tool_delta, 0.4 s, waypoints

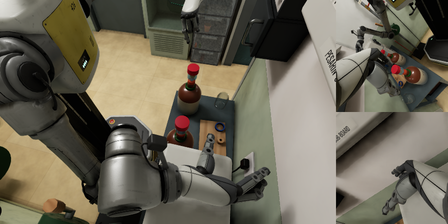R 137 345 109, 63 37 69, 73 3 -68, 104, tips 9 -10 133, 25 112 135, 7 113 135, -11 113 131. L 96 410 649, 26 95 -16, 47 3 88, 52, tips 11 -4 134, 16 -97 136, 7 -47 80, -11 -43 71. Base. Camera 1474, -1 85 53, 100 2 0

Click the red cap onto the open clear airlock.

done
